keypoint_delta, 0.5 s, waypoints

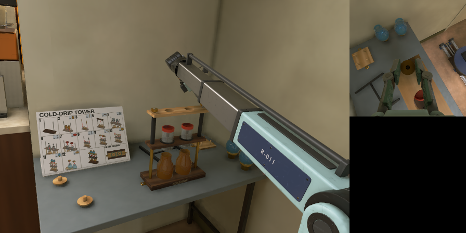R 160 295 1145, 64 76 6, 8 1 -100, 29. Camera 1433, 3 32 95, 100 -9 0

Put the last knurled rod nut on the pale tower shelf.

R500505500499501515501501485
